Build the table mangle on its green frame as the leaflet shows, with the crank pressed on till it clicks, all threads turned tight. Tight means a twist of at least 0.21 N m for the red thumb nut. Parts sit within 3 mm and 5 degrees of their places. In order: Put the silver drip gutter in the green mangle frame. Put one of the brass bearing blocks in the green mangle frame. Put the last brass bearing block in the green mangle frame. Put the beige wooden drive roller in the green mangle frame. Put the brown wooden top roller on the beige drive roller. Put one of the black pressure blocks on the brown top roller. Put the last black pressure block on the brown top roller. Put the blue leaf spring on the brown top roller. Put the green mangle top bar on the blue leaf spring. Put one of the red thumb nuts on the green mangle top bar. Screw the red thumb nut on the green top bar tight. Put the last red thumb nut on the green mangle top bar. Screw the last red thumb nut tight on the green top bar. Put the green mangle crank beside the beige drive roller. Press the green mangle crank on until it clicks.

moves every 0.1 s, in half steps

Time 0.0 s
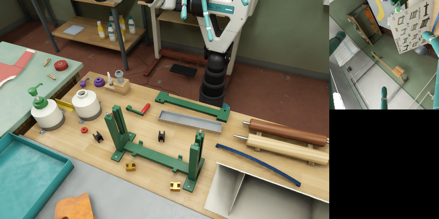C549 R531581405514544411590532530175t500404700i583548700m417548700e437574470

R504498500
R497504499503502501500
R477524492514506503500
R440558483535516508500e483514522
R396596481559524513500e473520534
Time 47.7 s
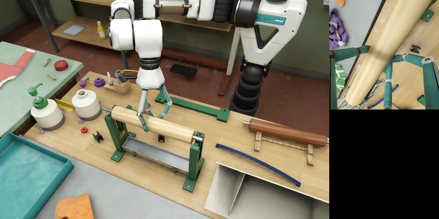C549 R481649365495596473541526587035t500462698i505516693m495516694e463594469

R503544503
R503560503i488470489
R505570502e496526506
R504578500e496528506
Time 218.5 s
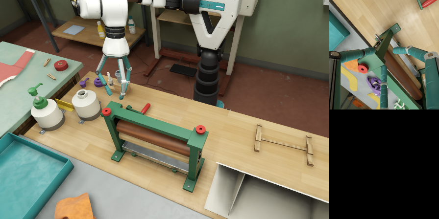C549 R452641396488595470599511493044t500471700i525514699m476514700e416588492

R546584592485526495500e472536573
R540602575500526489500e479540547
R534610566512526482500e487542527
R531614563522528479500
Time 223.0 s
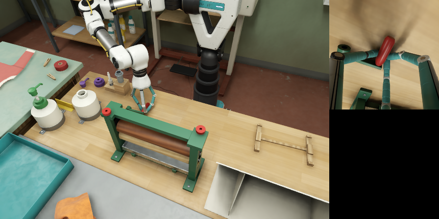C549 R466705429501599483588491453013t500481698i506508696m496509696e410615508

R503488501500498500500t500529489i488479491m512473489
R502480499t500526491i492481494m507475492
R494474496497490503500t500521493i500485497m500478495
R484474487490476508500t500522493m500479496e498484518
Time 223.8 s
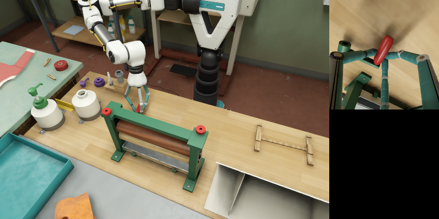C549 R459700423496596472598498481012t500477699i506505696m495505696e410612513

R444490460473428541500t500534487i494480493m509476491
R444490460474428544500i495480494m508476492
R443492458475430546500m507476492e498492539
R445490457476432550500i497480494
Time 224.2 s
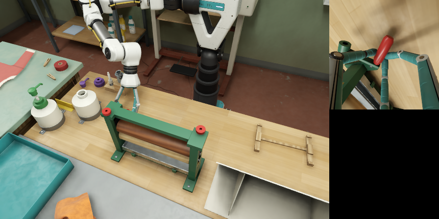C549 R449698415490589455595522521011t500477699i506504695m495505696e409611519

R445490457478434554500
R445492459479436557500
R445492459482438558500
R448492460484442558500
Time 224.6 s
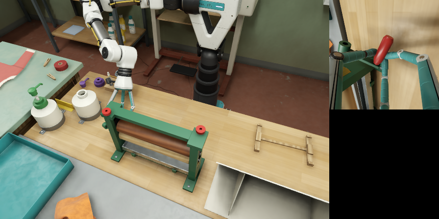C549 R439696407483578440570552548011t500477699i506504695m495505696e409610523

R454492464486452553500
R465494475488464541500
R477496485491476527500t500535486i497480495m506476493
R491496493495488515500
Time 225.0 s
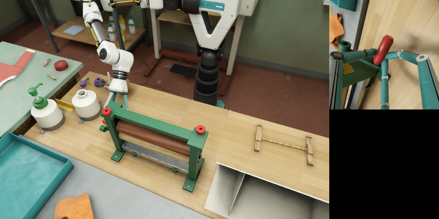C549 R432695401480569431542570558011t500477699i506504695m495505696e409611525

R499496496
hold
hold
hold
R506496504
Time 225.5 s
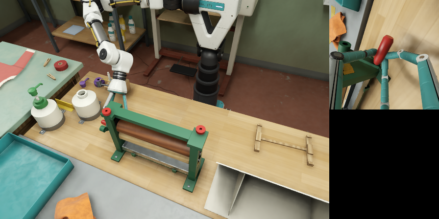C549 R431695400480568430539572558011t500477699i506504695m496505696e409611525

R508496505500498500500e500496506
R511494511500496500500e501494513
R513494512500494500500e499490515
R513494512500494500500e500496517
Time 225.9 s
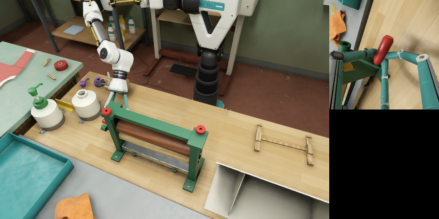C549 R432695402481568429538572559011t500477699i506504695m496505696e409610526

R512494508t500536485m505477493
R509496507
hold
hold
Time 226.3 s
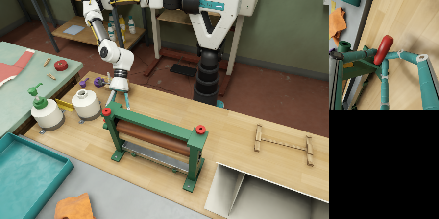C549 R434694403482568429537572559011t500478699i506504695m495505696e409610528

hold
R502494499i497481496
R501492497
R502490495
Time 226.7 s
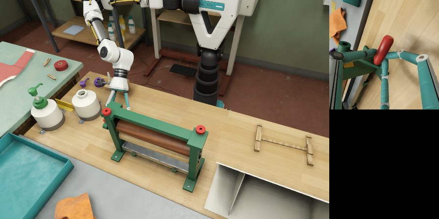C549 R434694402482568429537572559012t500478699i506504696m495505696e409610528

R505490496
R507492495
R509494496
R511496496
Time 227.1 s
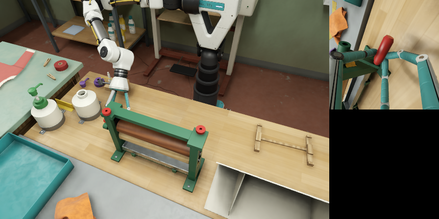C549 R434693402482568429537572559012t500478699i506504696m495505696e409610527

R512498498
R512498498
R512498498
R512496498
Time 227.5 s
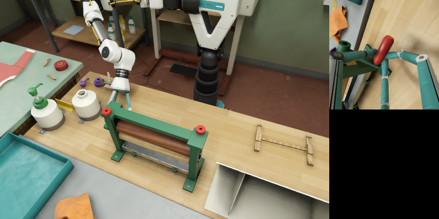C549 R436693401482568429537572559012t500478699i506504696m495505696e409610525

R513496495
R513496495500498500500
R513496495
Ri498479494
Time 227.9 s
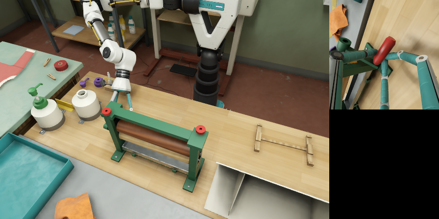C549 R437693400483568429537571559012t500478699i505505696m494505697e409610524

Rt500531489i479485487m525484486
hold
hold
Ri483482489m525481485
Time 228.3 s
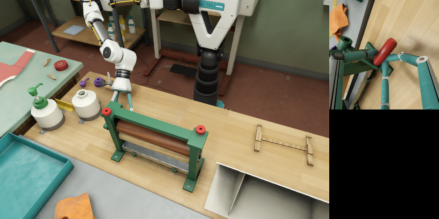C549 R437693400483568429537571559012t500480698i502507695m495507696e409610524

hold
R504498500t500532488i480479487m528479483
R506498500t500533487i479479486m528478482
R510496498
R513496495i479478486m529478482
R514494492
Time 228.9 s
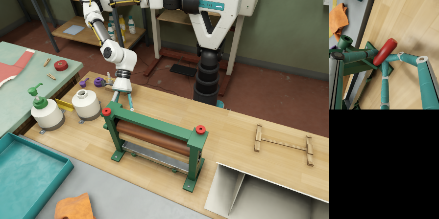C549 R438693400483568429537571559011t500480698i502507695m494506696e409610523

R514494492
R512492491i481477486
R512492491
hold
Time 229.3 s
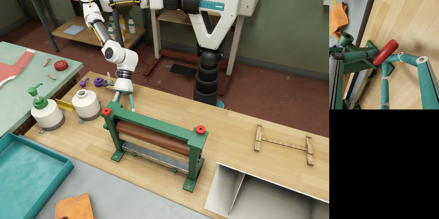C549 R439693399483568429537571560012t500480698i501508695m494507697e409611521

Ri482476487m530478481
Ri484476488m531478481
hold
hold
R500494500t500532488i486475489m529480483
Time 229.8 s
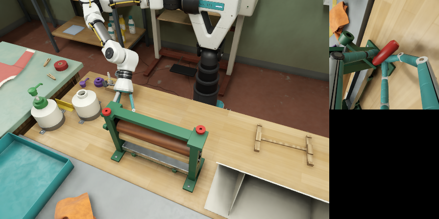C549 R440693399483568429538571559012t500480698i500508694m493506697e409611521

R494494502t500531488i488476489m528481483
R487494505
R481494507t499530489i489476491m527481484e499490524
R480494510
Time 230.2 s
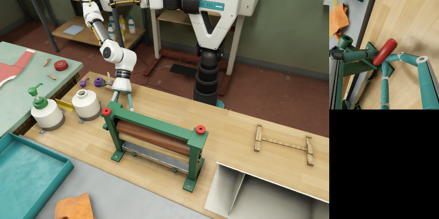C549 R437693399483568429537571559011t500480698i502507695m495506696e409610523

R482496509
hold
Rt500530489i480484488m523483486
hold
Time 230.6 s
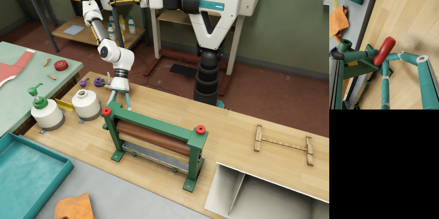C549 R435693400483568429537571560011t500480698i503507695m496507696e409609525

hold
R501498504501500502500
R500500506501498504500
R498502507503498507500
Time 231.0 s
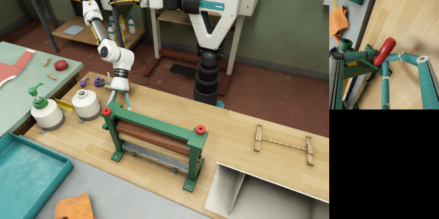C549 R435693401483568429536571560011t500480698i503507695m496507696e409609525

R497502510504496511500
R497502508504496511500
R498500507504496509500
hold
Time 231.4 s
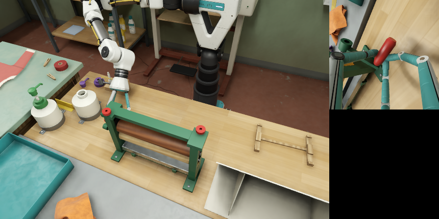C549 R434694402480569430530572563011t500480698i503507695m496507696e409609525

hold
R503498501501500502500
R503498501
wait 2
R504496500500498500500
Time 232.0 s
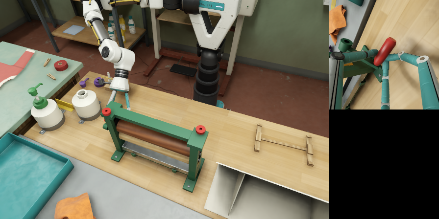C549 R434694402480569431529572563011t500480698i503507695m496507696e409609525

R506498500500496500500
R506498500500496500500
R508498499500496500500
R509496496
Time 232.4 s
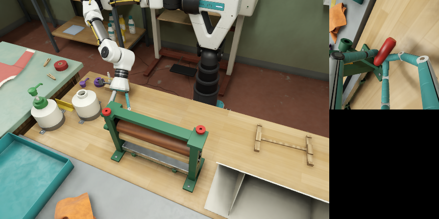C549 R434694402481569430528572564011t500480698i503507695m496507696e409609525

R511496496
R511496496
R512498498
R512496498
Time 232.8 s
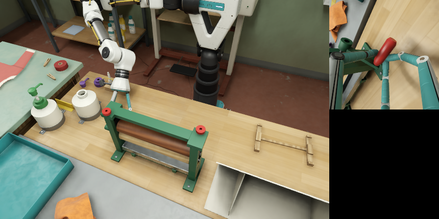C549 R436694401482569430528572564011t500480698i503508695m495507696e409609524

R514496497
R513496495
hold
R507496497
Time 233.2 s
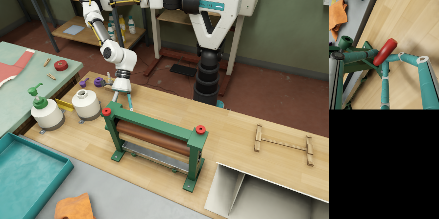C549 R437694400482569430528572564012t500480698i502508694m495507696e409609523

R506496500
hold
hold
hold
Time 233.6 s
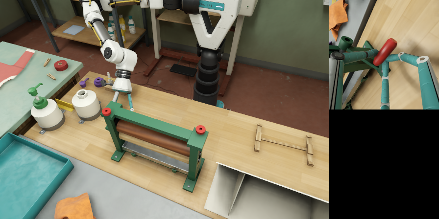C549 R438694400482569430528572564012t500480698i502508694m495507696e409609522

R506498500t500531488i480481487m527481484
R508498499t500532487i478480486m529480483
R511496496
R513496495
R513496495
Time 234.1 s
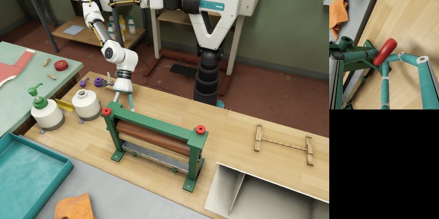C549 R439694400482569430528572564011t500480698i502508694m495507696e409610521

R510496494t500529489i481482489m526482485
R509496495t500523493i488487494m519487491
R509494495
Rt500526491i484483490m523484487
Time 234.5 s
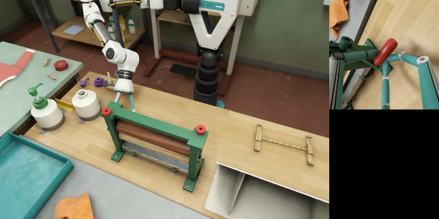C549 R440694399482569430528572564013t500481698i502509695m495508697e409610519

Rt500528489i480480487m527480484
Rt500531488i476478484m530478481
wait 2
R503496501m529479482
hold
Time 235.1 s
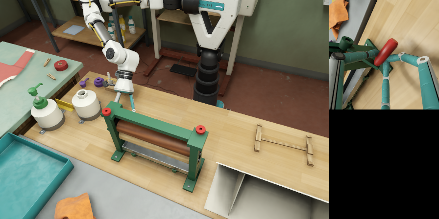C549 R440693399481569430528572564012t500482698i502509695m495508696e409610519

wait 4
Ri477479485m530479481
Ri478479485m529479481
Rm528479482
Rt500516495i490489494m514489493
R506496500t500501500i502500500m497500500
R508496499t500499500i503500500m496500500
Rt500498500i504500500m496500500
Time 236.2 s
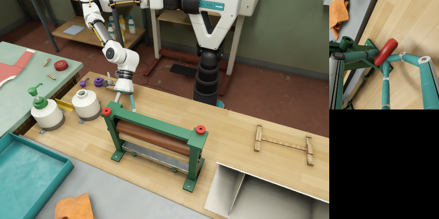C549 R440693399482569430528572564017t500480699i504511695m493510697e409610519

Ri504500500m497500500
Rt500498499m497500500
Rt500491500i514504502m487505501
Rt500490501i519504504m486505502
